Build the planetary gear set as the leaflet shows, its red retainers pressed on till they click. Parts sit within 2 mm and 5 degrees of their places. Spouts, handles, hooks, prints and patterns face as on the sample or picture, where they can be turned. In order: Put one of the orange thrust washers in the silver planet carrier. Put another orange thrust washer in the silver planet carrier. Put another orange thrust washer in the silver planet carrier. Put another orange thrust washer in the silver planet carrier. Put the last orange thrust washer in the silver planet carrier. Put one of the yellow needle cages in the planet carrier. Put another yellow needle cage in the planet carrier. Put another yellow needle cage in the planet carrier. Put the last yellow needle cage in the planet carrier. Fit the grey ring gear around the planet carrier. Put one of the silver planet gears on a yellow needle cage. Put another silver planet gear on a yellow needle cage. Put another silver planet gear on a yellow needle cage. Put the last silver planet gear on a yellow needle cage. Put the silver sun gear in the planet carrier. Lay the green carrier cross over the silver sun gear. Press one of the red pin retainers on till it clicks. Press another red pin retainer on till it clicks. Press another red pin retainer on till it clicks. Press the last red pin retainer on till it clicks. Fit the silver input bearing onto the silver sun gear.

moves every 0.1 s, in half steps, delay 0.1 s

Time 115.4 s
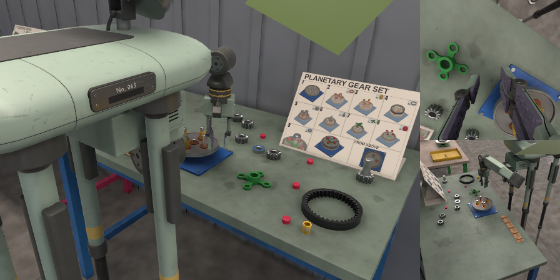C526 R509618484499600501401499513033e426565517

R575514416e661508553
R575514416e670522542
R573514418e668520523
R576514418e666518503
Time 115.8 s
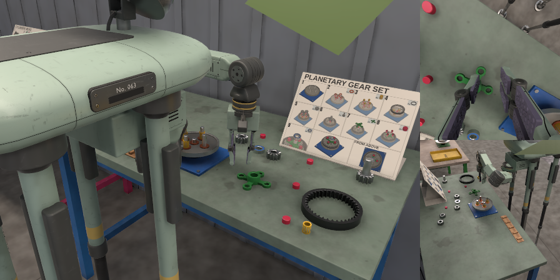C526 R524621467499600501401499512033e459567529

R576514418e652506483
R576514415e649514470
R575514416e634506458
R575516416e620502449
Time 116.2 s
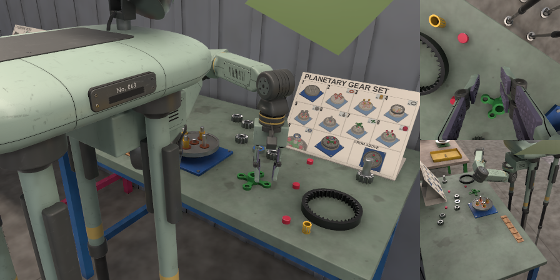C526 R540623450499600501401499512033e493569526

R573518418e617520446
R569522423e606528445
R565530431e587520445
R546536450
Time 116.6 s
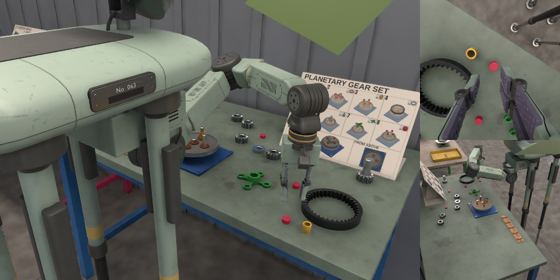C526 R555627433499600500401499513033e518572514

R526536472
R510526491
R504514498
hold
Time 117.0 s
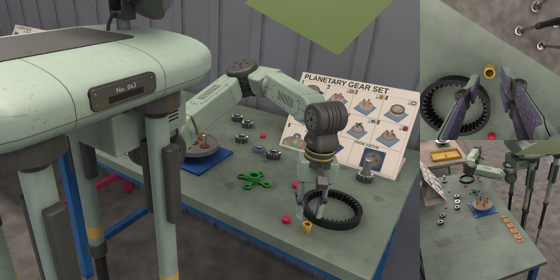C526 R562634425499600500401499512033e526574508

hold
hold
R500512500
R500524500
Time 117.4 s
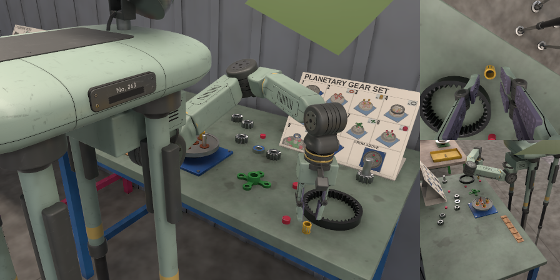C526 R562634425500600500401500513033e526575508

R500534500
R500536500
R500532500
R498522499
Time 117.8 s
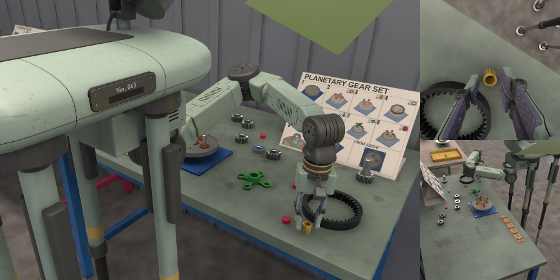C526 R562642425500600500401500512033e527577509

R498512499
R500504500
hold
R500498500500500500478
hold
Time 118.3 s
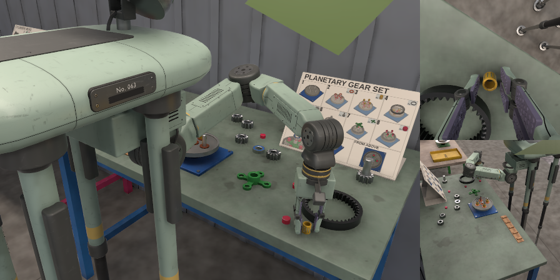C526 R562644425500600500401500513033e528579509

R500500500
hold
hold
hold
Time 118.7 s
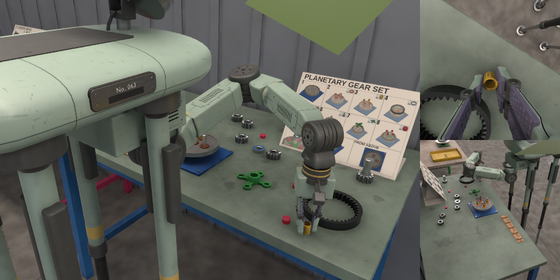C526 R562644425500600500401500513020e528579509

hold
hold
hold
hold
R499480502
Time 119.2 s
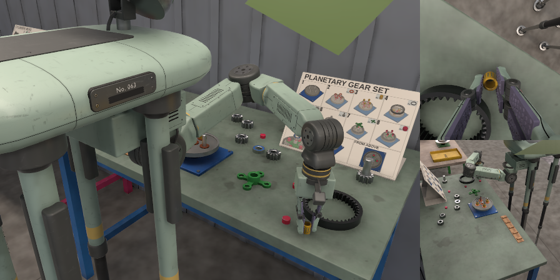C526 R562644425500600500401500513020e528579509

R496460507
R481446529
R462446552
R447452573
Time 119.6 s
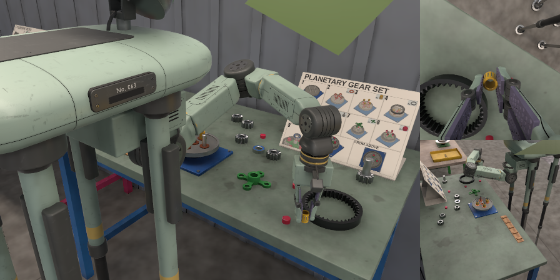C526 R559635429500600500401500513020e524576511

R442464582
R438474587
R437478588
R436478590
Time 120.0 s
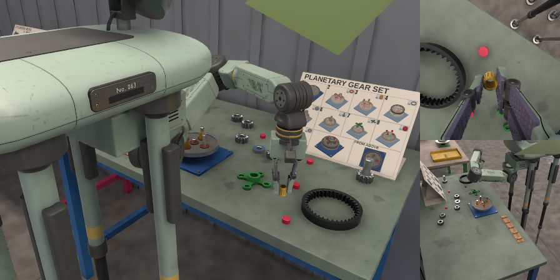C526 R547628447501600500401501513020e505575523

R437480588
R436480590e372516532
R437478588e361498517
R436478590e348484501
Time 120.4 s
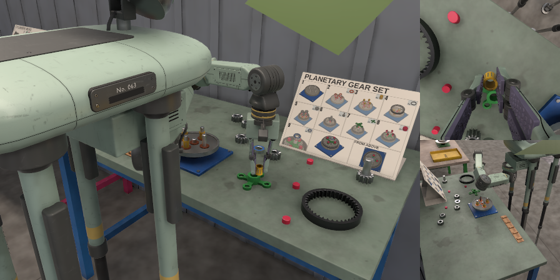C526 R533623465501600500401501513020e480580533

R436478590e345478486
R436478590e353484474
R437478588e362488463
R438478587e372486454
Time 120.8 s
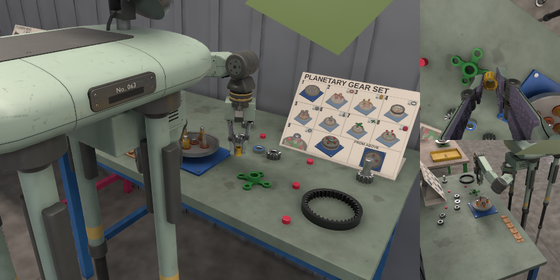C526 R520618484500600500401500513020e448577530

R439478590e386486447
R439478590e395484442
R438482587e414496447
R438488587e424494445
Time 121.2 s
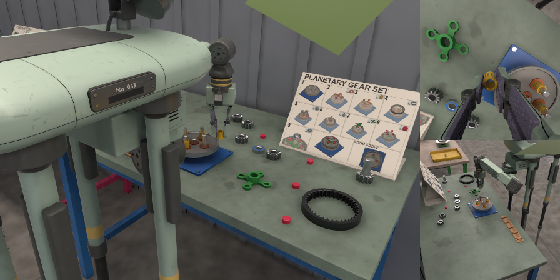C526 R507614503500600500401500513020e423575520

R446498577e440500456
R461512556e460496464
R478526533e473490473
R493524515e486488483
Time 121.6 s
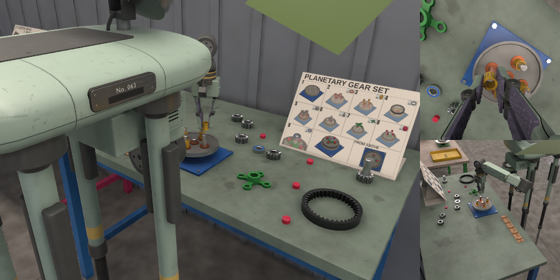C526 R497614517500600500401500513020e410575510

R499516504
R500508500
hold
hold
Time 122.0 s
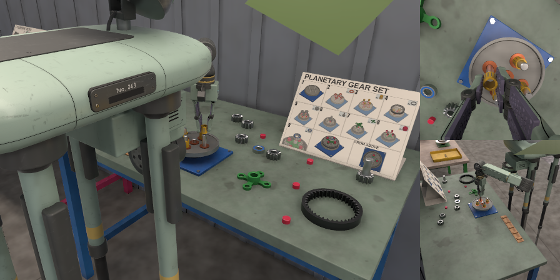C526 R496617518500600500401500513020e408573508

hold
R500502500
R500506500
R501508498
R501510498
R500510500
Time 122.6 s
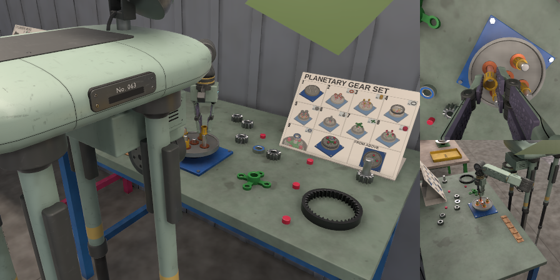C526 R496618518500600500401500513020e408574508

R500510500
R500510500
R500512500
R500512500
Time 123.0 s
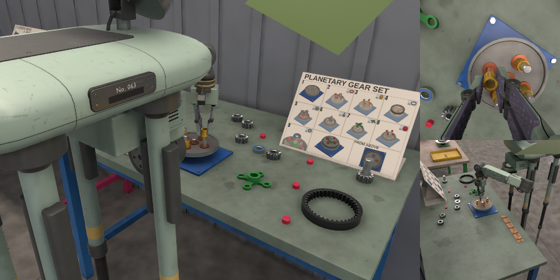C526 R496621518500600500401500513020e408575508

R500510500
R500510500
R500510500
R500512500
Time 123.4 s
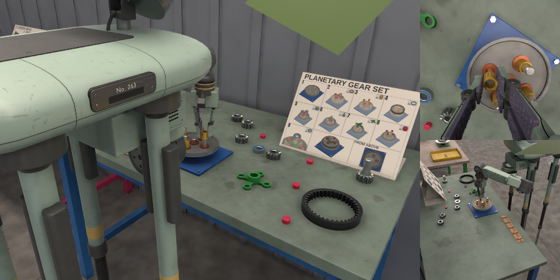C526 R496623518500600500401500513020e407576508

R500512500
R500510500
R500510500
R500510500
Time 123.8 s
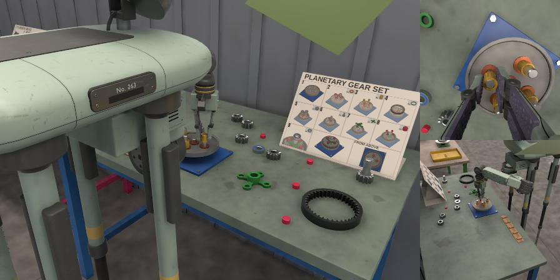C526 R496625518500600500401500513020e407577509

R500510500
R500510500
R500512500
R500512500
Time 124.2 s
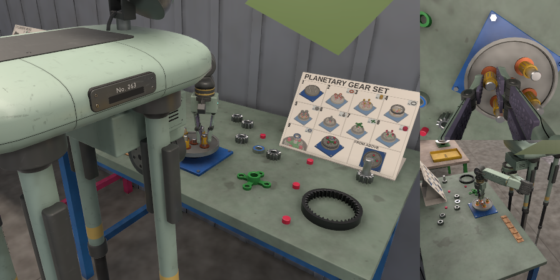C526 R496628518500600500401500513020e407578509

R500510500
R500508500
hold
hold
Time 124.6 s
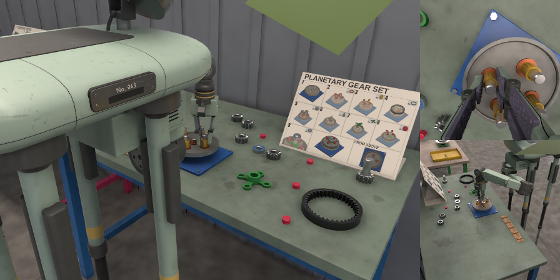C526 R496630518500600500401500513020e407579509

R500502500500500500510
R500502500500500500504
hold
hold
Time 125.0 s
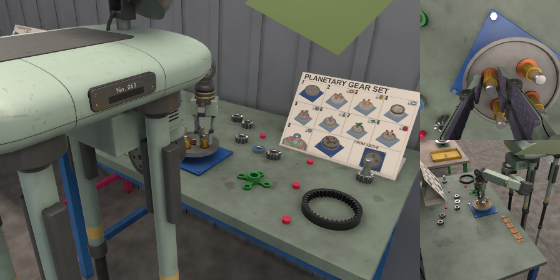C526 R496630518500600500401500513024e407580509

hold
hold
R500480500
R501456498500498500504
R509436489500492500500
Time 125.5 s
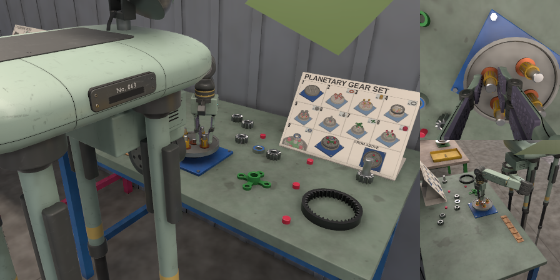C526 R496627518500600500401500512024e407579509

R523432475500484500500e524444496
R545450452500476500500e540432502
R566476430500468500500e559448523
R574500421498466499500e577486551
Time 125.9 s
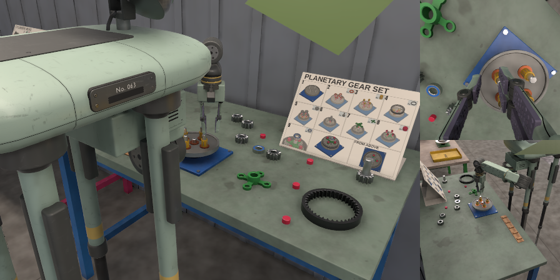C526 R503615510500600501400500499028e412568509

R576510418498464499500e591498560
R575514419498464499500e602502561
R576514418500464500500e618510561
R575514419498464499500e624514554
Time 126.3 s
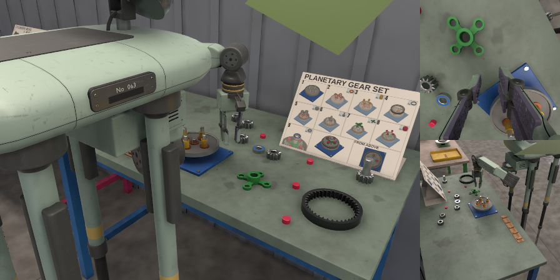C526 R519617493499600501404500473028e430565520

R574514421498466499500e627508538
R574514421498466499500e633512530
R576514418498464499500e641510518
R576514418498464499500e638510506
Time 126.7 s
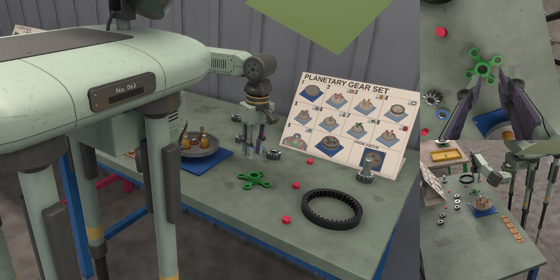C526 R534620476499600500414500449028e458567528

R575514419500464497500e637512494
R574514421500464497500e632516482
R576514420498464499500e633522475
R576514420498464499500e620508462
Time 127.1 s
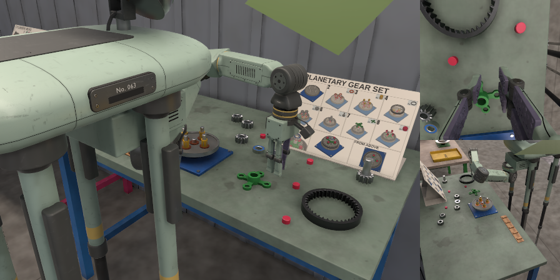C526 R550623459499600501430500429028e488569527

R575514419498464499500e612508453
R575514419500464497500e609514447
R574516421500466497500e597508443
R573524425500466497500
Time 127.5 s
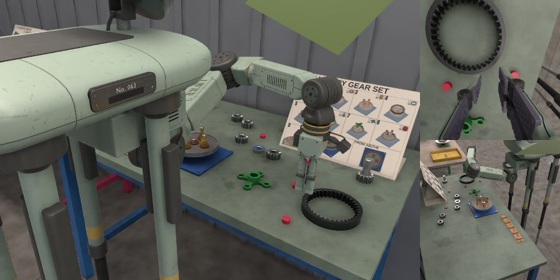C526 R566626442499600500451500413028e512571518

R566528433498468499500
R545534455498476499500
R525536476500486497500
R511526493
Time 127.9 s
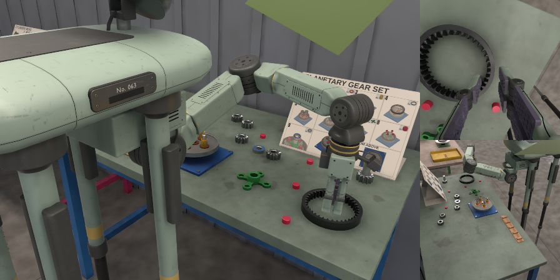C526 R577632430499600500469500405028e528571505

R503512500
hold
hold
R500500500
